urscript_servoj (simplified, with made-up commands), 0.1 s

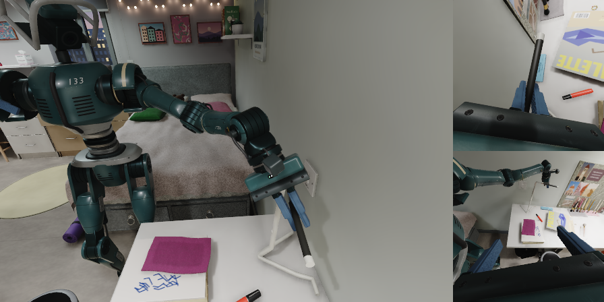R joints 56 29 -16 135 -86 90 -13, 327 -50 525, 17 85 -50, 94 0 33, 110. L joints 68 47 -30 42 -146 70 -36, 631 636 337, 47 37 -80, -17 -85 -50, 12. Torso joints 468. Camera 916 472 655, -88 9 -46, 12 99 -4
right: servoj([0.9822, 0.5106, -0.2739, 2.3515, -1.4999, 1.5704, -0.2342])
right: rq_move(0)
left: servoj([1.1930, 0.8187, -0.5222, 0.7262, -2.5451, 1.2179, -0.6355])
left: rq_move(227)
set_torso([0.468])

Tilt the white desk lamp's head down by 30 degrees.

right: servoj([0.9860, 0.5082, -0.2779, 2.3488, -1.5018, 1.5706, -0.2328])
left: servoj([1.2164, 0.8011, -0.5334, 0.6645, -2.5423, 1.2122, -0.6722])
left: rq_move(237)
